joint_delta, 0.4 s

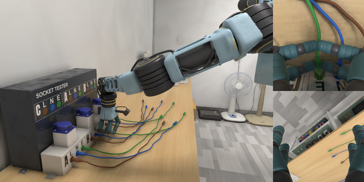R joints 146 69 -121 128 118 -96 -35, 345 -251 358, 0 0 -100, 0 100 0, 112, tips 19 -66 131, 19 66 131, -19 66 131, -19 -66 131. L joints 50 47 -59 59 68 -76 -46, 529 406 15, 0 0 -100, -60 80 0, 0, tips 19 5 108, 19 -7 109, -19 -10 108, -19 11 107. Torso joints 751. Base. Camera -161 770 416, 78 -57 -26, -59 -81 0

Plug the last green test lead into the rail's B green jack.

R499497500498500501500500i500500500 L506490500478499502488501t500486486i500522477m500520480r500479481 B500500500
